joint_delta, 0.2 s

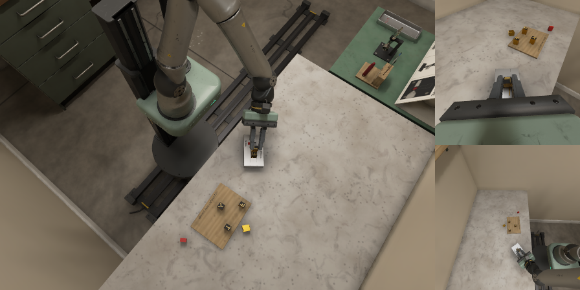R joints 100 -14 124 137 -63 48 -56, 425 5 929, 43 -68 -59, -78 -61 12, 19. Torso joints 416. Camera 518 -323 1790, -22 27 -94, 78 62 0

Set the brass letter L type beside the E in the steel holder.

R512481501503505473501481 T499
